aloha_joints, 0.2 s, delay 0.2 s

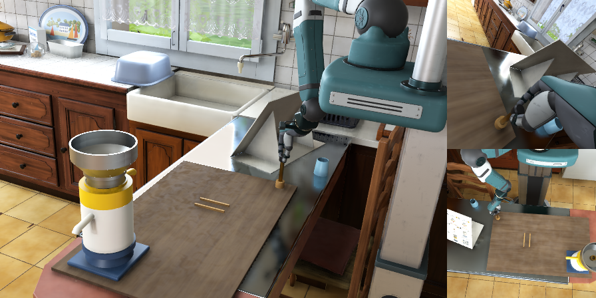R joints 47 76 127 -61 10, 315 -243 124, 9 6 -99, 58 -82 0, 10, tips 15 29 124, 16 64 125, 6 44 63. Torso joints 980. Camera -49 1162 750, 35 -85 -39, -91 -40 6
[0.821, 1.326, 2.219, -1.060, 0.169, 0.10, 0.015, 0.029, 0.124, 0.016, 0.064, 0.125, 0.006, 0.044, 0.063, 0.980]

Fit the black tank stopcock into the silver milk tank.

[0.673, 1.131, 2.356, -1.003, 0.170, 0.00, 0.016, 0.041, 0.120, 0.018, 0.052, 0.121, 0.006, 0.045, 0.063, 0.980]
